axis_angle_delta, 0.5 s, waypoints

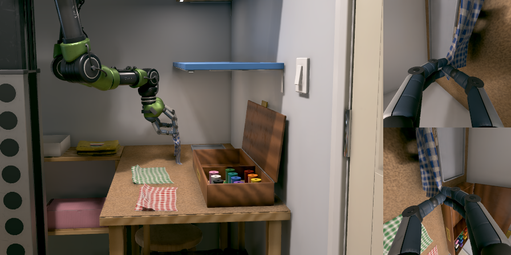R 449 115 132, 69 0 -72, 72 0 69, 0, tips 0 -11 143, 12 -2 145, -12 -1 144. L 449 300 131, 69 0 -72, -72 0 -69, 0, tips 0 1 144, 12 -8 147, -12 -10 144. Base. Camera 364 -1769 410, 8 99 -14, 100 -8 -1

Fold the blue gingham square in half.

right position: 0.0 0.0 -0.2; thumb: 0.0 2.0 -1.1; index: 0.0 -1.7 -1.0; middle: 0.0 -1.4 -0.8
left position: -0.1 0.0 -0.2; thumb: 0.0 -2.4 -1.5; index: 0.0 2.4 -1.2; middle: 0.0 1.3 -0.6
base: 0.0 0.0 0.0
